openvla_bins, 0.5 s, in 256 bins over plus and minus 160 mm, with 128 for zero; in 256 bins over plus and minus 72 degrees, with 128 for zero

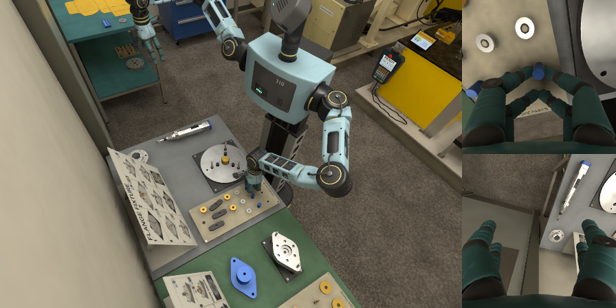R -344 -424 1133, -5 59 81, 72 58 -38, 112, tips 19 -66 131, 19 66 131, -19 66 131, -19 -66 131. L 91 144 1214, -5 59 80, -21 -79 57, 11, tips 18 13 131, 19 -14 131, -19 -7 128, -19 6 128. Base. Camera 1079, 5 -59 -81

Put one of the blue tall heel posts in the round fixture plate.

128 128 128 128 128 128 255 128 128 128 128 128 128 128 128 128 128 128 128 129 88 90 129 124 123 0 128 128 128 128 128 128 128 128 128 128 128 128 128 128 128
